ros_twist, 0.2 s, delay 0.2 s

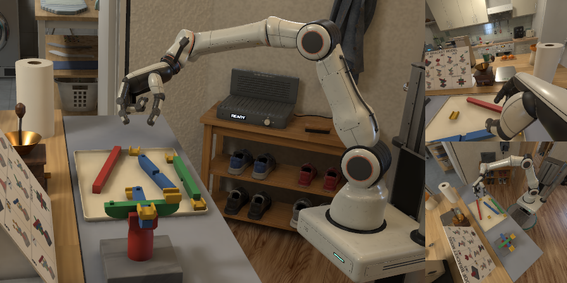R 599 -342 139, 24 63 -74, 93 -37 0, 28, tips 22 32 176, 22 101 178, 9 62 105, -14 57 94, -31 55 85. Base. Camera 1127 1222 709, -41 -84 -35, -91 41 7

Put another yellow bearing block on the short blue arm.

twist: {linear: {x: -0.033, y: -0.102, z: -0.135}, angular: {x: 0.01, y: 0.01, z: -0.02}}
gripper: {position: 0.028}
thumb: {thumb_x: 0.000, thumb_y: 0.000, thumb_z: 0.000}
index: {index_x: 0.000, index_y: 0.000, index_z: 0.000}
middle: {middle_x: 0.000, middle_y: 0.000, middle_z: 0.000}
ring: {ring_x: 0.000, ring_y: 0.000, ring_z: 0.000}
little: {little_x: 0.000, little_y: 0.000, little_z: 0.000}
cmd_vel: {linear: {x: 0.000, y: 0.000}, angular: {z: 0.00}}
